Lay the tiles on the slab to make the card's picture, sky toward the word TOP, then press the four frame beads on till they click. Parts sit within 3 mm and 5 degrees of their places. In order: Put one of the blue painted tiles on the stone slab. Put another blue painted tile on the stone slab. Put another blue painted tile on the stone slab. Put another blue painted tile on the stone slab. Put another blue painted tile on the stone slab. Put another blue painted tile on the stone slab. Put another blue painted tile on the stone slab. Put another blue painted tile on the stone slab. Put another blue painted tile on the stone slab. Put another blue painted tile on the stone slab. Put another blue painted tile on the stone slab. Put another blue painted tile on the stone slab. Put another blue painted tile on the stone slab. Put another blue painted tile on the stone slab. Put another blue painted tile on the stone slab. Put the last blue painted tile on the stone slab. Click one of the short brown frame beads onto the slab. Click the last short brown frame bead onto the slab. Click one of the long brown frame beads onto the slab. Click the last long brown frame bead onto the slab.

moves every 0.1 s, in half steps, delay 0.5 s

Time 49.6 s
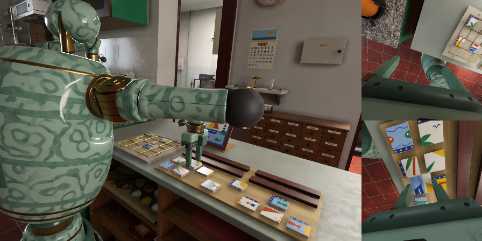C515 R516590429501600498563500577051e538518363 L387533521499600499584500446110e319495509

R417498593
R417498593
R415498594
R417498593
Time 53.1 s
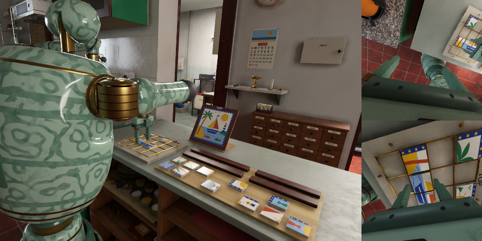C515 R457596495500600500564500577059e508522447 L387533521499600499584500446110e319495509

R577500408498544501500
R577500408499546498500
R577500408499546498500
R577502408498544501500
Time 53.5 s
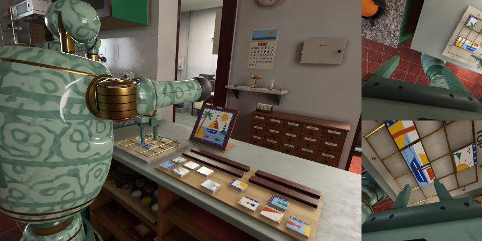C515 R469591481500600500580500559059e522519434 L387533521499600499584500446110e319495509

R577502408498544501500
R577502408497546499500
R577500408497546499500
R577500410497544499500
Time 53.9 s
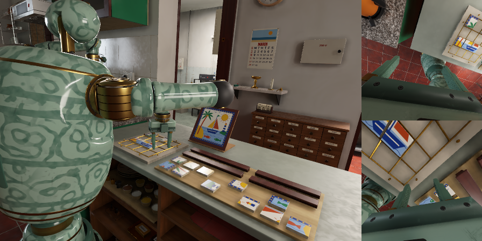C515 R486591461500600501596500529059e535519410 L387533521499600499584500446110e319495509

R577502410499544498500
R577502410500544500500
R574502411498544501500
R569506416497544499500
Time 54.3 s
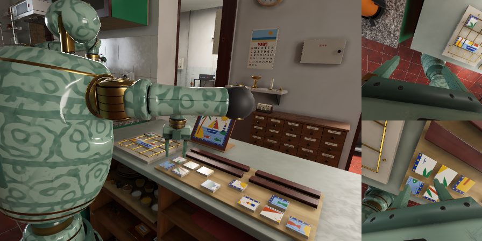C515 R503591441500600500600500495059e540521381 L387533521499600499584500446110e319495509

R557510432497536499500
R540510453497526499500
R521508475499516498500
hold
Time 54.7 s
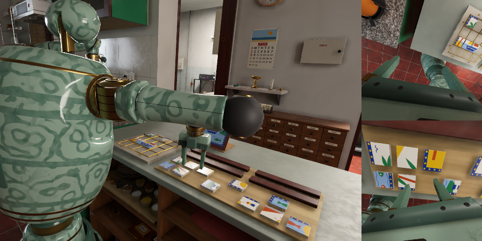C515 R518591424500600500594500466059e534523352 L387533521499600499584500446110e319495509

hold
hold
hold
hold
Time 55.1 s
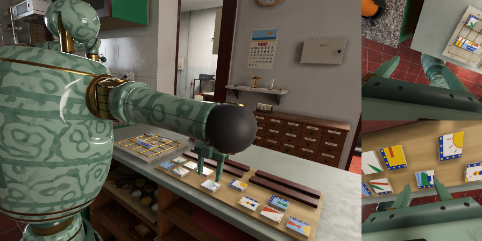C515 R532592407500600499579499439059e525525337 L387533521499600499584500446110e319495509

R501500502
hold
hold
hold
R501518497
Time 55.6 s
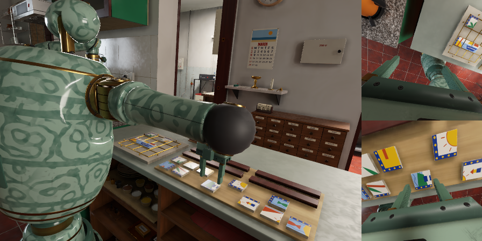C515 R533593406501600499578499437059e524525336 L387533521499600499584500446110e319495509

R500534496e501508502
R501530497
R502518499
hold
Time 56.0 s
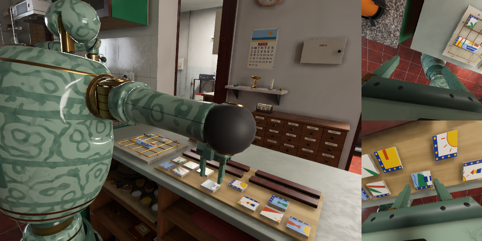C515 R533593406501600499578499437059e525525336 L387533521499600499584500446110e319495509

hold
hold
R500500500500500500487
hold
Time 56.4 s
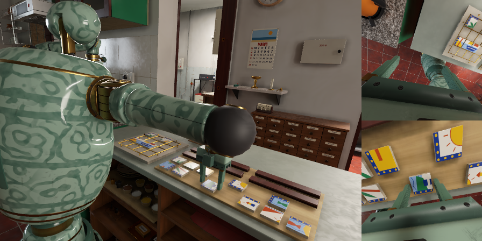C515 R533599406501600499578499437059e525526337 L387533521499600499584500446110e319496509

hold
hold
R498500501500500500493
R498500501500500500504
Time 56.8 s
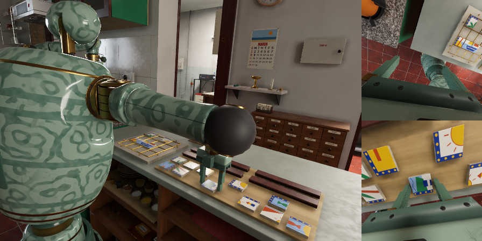C515 R533599406501600499578499437057e525526337 L387533521499600499584500446110e319496509

hold
R499500498
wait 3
R500484500
R497470503500498500500
R481460522500486500500
R465456544500470500500
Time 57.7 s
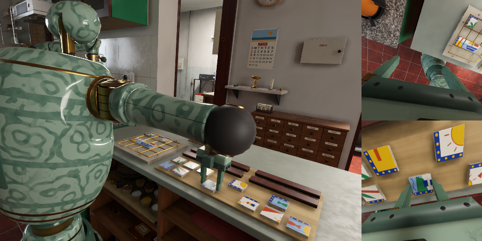C515 R533599406501600499578499437051e525526337 L387533521499600499584500446110e319496509

R448468570500456500500
R434484587500446500500e554486594
R428494592500442500500e551478617
R430498592501444502500
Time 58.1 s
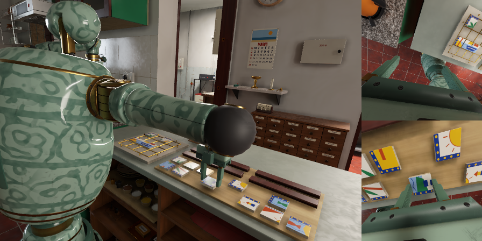C515 R532595407501600499579499438051e525526337 L387533521499600499584500446110e319496509

R430500592501444502500
R429500594501444502500
R429498594503444501500
R430498592503444501500
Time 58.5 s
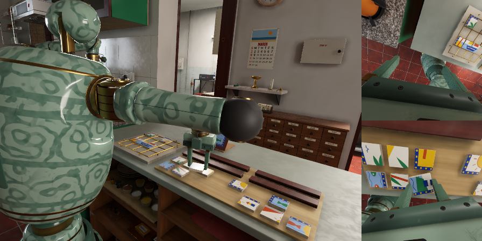C515 R520590423501600499595498470051e533524351 L387533521499600499584500446110e319495509

R429498594500444500500
R430500596500442500500
R431500593501442502500e458488616
R436502586503444501500
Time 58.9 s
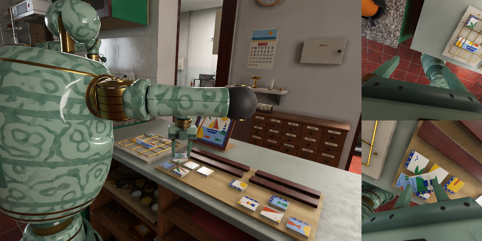C515 R504590444501600499599500513051e540520380 L387533521499600499584500446110e319495509

R449508567503454501500
R464512547503468501500
R483508525503484501500
hold
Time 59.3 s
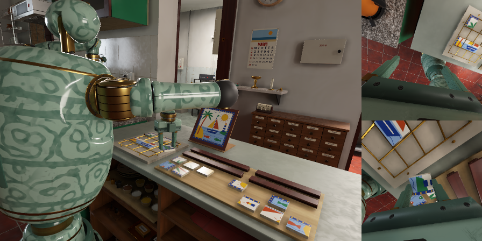C515 R489590464501600498584500554051e536518409 L387533521499600499584500446110e319495509

R502500499500500500500
hold
R499502498
R499518498
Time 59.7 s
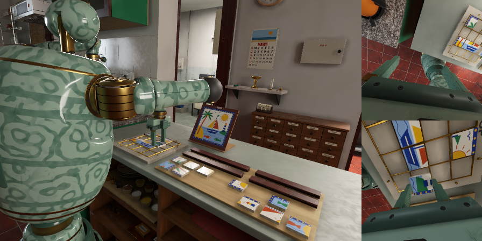C515 R479592477500600499564500577051e527518426 L387533521499600499584500446110e319495509

R500536500500498500500
R500532500
R500518500500500500510
R500506500500500500508
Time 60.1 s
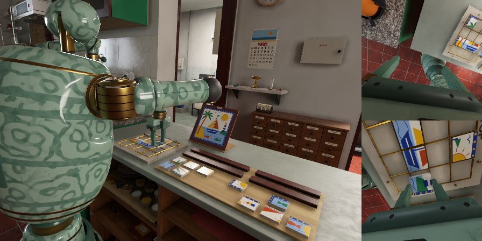C515 R479592478500600499564500577051e527518427 L387533521499600499584500446110e319495509

hold
hold
hold
hold
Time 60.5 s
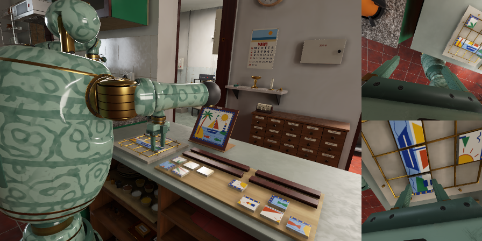C515 R478598478500600499563501578051e526521428 L387533521499600499584500446110e319495509

R499484498
R502470495500504500500
R511468486500522500500
R522472477500542500500
R535480466500560500500
R543488459500574500500
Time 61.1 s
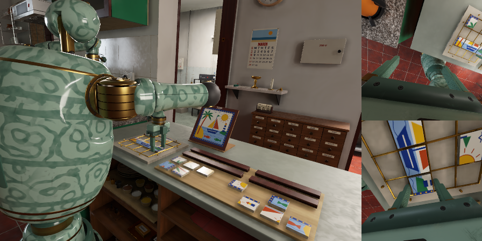C515 R478599478500600499563501578059e526522428 L387533521499600499584500446110e319495509

R546494452500578500500
R546498452500580500500
R545500455500578500500
R547502454500580500500
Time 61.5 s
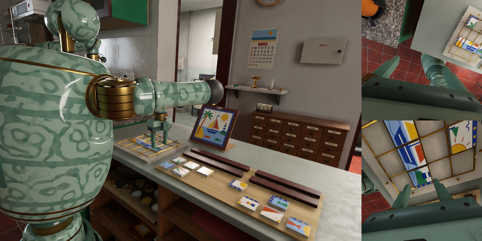C515 R481593475500600499575501566059e529519424 L387533521499600499584500446110e319495509

R545504455500578500500
R543508459500576500500
R533510467497562499500
R522508477497546499500
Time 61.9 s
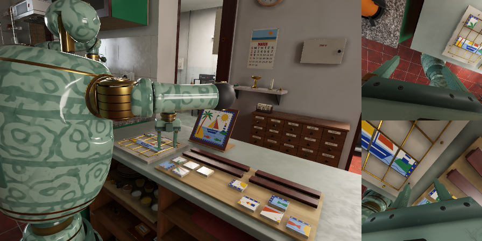C515 R491591465500600500599500513059e536521410 L387533521499600499584500446110e319495509

R510504489500524500500
R503502497500508500500
hold
hold
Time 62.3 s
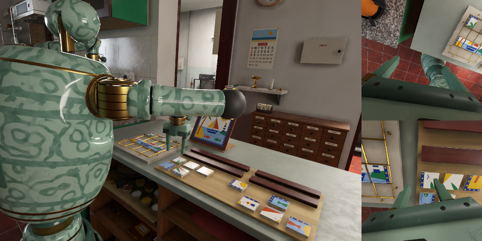C515 R501592456500600500589500455059e539524395 L387533521499600499584500446110e319495509

R500518500
R499536498
R499532498
R500518500
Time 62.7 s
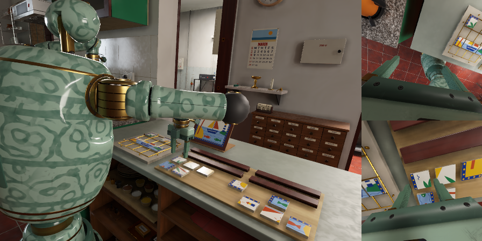C515 R505593453500600499577500436059e540526391 L387533521499600499584500446110e319495509

hold
hold
R500498500500500500487
hold
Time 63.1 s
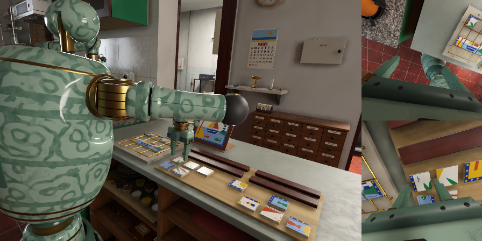C515 R504597453500600499577499436059e540528392 L387533521499600499584500446110e319495509

hold
hold
R499500498500500500493
R499500498500500500504
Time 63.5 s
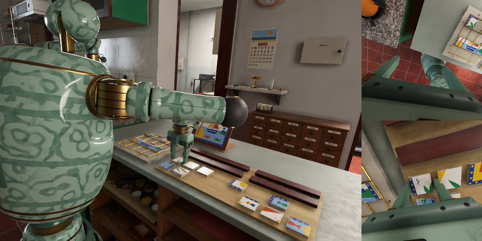C515 R504600453500600499577499436059e540529392 L387533521499600499584500446110e319495509

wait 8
R497486499
R496470502500502500500
R488456521500516500500
R479454545500534500500
R467466572500552500500
R458484592500562500500e473502600
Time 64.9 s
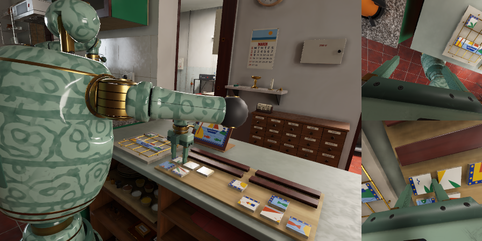C515 R505600453500600499577500436051e540529392 L387533521499600499584500446110e319495509

R453494599502564499500
R452496601502566499500
R455498598502566499500
R454498600502566499500
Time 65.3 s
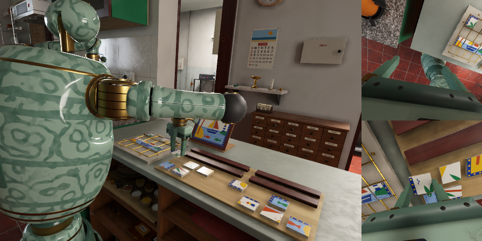C515 R502592458500600499568499427051e539526397 L387533521499600499584500446110e319495509

R454498600502566499500
R454500600502566499500
R456502595502566499500
R458506592504564498500
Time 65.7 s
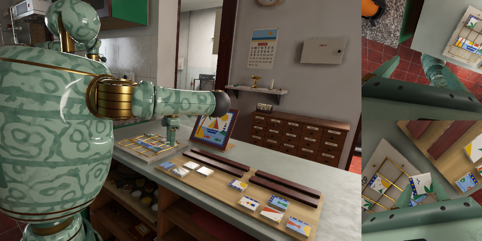C515 R492590479500600499525499403051e532528419 L387533521499600499584500446110e319495509

R467510572504552498500
R479514549502538499500
R491510524502522499500
R499502507
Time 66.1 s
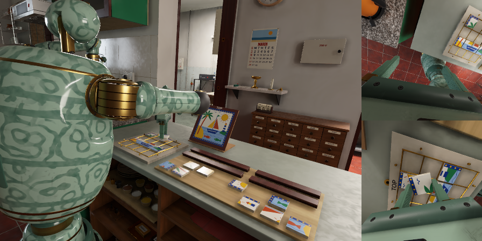C515 R482590501499600498475498403051e517531438 L387533521499600499584500446110e319495509

hold
hold
hold
hold
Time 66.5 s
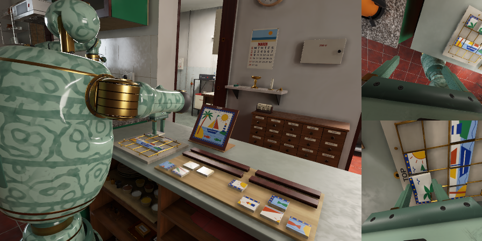C515 R474592516499600498439498421051e501533450 L387533521499600499584500446110e319495509

R502520499
R503538501
R500532500
R500516500503500501510
R499506498501500502508
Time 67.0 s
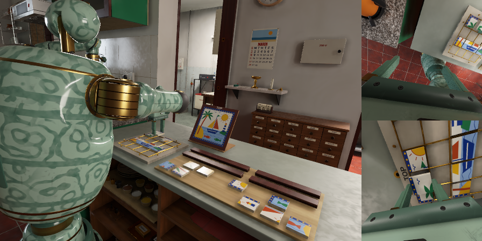C515 R474593517500600499436499423051e500534451 L387533521499600499584500446110e319495509

R501502497500500500500
hold
hold
hold
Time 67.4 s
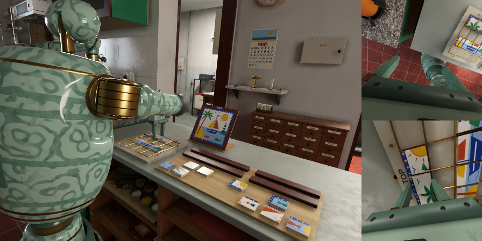C515 R475599518500600499437499423051e499537451 L387533521499600499584500446110e319495509

R499484498
R502468495
R521462473
R539464447
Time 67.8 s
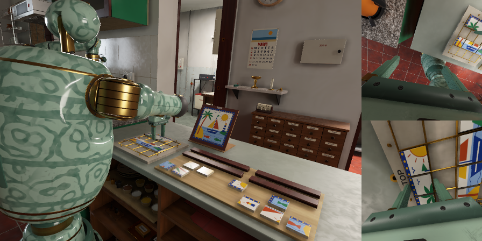C515 R475600517500600499437499423059e499538450 L387533521499600499584500446110e319495509

R559478422
R569492407498500501500
R573498401
R574500398
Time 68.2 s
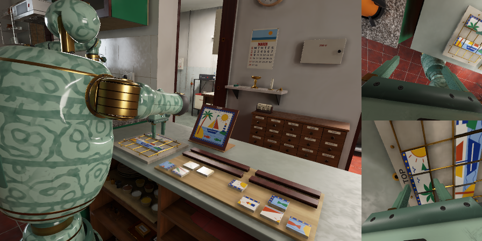C515 R475595516500600499437499423059e501536450 L387533521499600499584500446110e319495509

R576502397
R576502397
R575500400
R575500400
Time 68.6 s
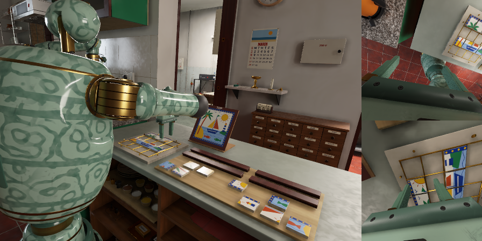C515 R489591499500600500437500423059e518534437 L387533521499600499584500446110e319495509

R573500401
R575502400
R577502399
R575500400
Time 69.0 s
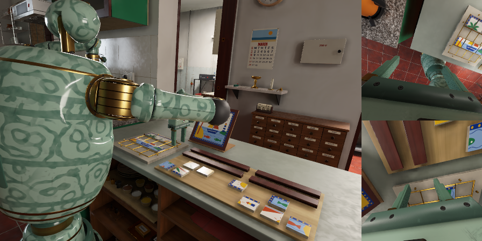C515 R505591477500600500437500423059e533534415 L387533521499600499584500446110e319495509

R575500400
R574500402
R574500402
R574500402500500500500
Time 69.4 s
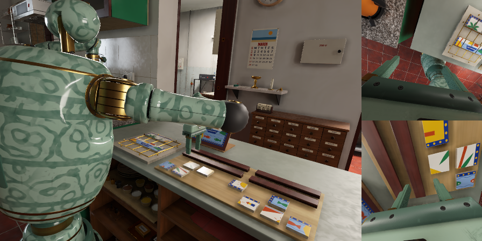C515 R522591456500600500437500423059e540532389 L387533521499600499584500446110e319495509

R573502405
R568504412
R552510430
R536512453
